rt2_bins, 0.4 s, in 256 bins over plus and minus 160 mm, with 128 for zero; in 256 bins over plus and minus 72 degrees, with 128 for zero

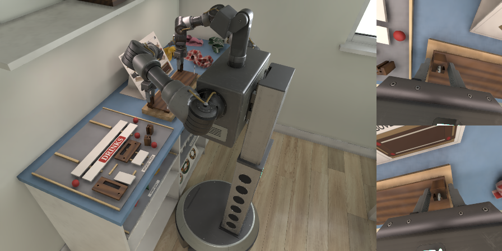R 570 -483 97, 1 0 -100, 11 -99 0, 44. L 527 -68 103, 2 0 -100, 10 -100 0, 44. Base. Camera -195 870 948, 34 -66 -67, -88 -48 3

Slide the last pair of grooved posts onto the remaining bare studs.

0 123 142 165 128 128 128 152 119 144 163 128 128 131 153 128 128 128
